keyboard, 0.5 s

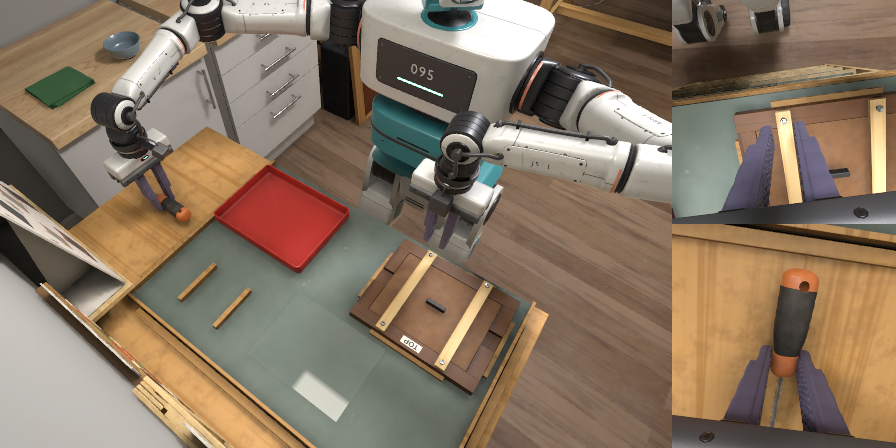R -425 769 640, 0 100 0, -60 0 -80, 27. L 180 696 473, 0 100 0, 81 0 -58, 22. Base. Camera 798, -2 81 59, 100 2 0

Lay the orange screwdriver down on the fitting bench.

R> f14 z27 L> a1 f40 s1
